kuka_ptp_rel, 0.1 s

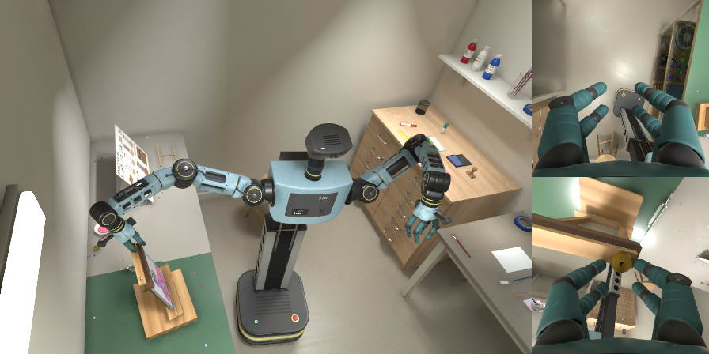R joints 34 112 -54 56 121 -105 96, 187 -681 420, -12 32 -94, -83 -56 -8, 35, tips 18 -26 131, 19 26 131, -19 25 131, -19 -25 131. L joints 32 131 3 119 -46 87 -51, 339 335 612, 31 0 -95, 26 -96 9, 36, tips 19 26 131, 19 -26 131, -19 -26 131, -19 26 131. Torso joints 855. Base. Camera 998 -429 1589, -69 18 -70, 13 98 12

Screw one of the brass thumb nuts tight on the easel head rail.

R: PTP_REL {A1 1.26, A2 -0.27, A3 -0.23, A4 0.11, A5 -1.78, A6 -0.01, A7 -11.80}
R: GRIP(35.6)
L: GRIP(36.3)
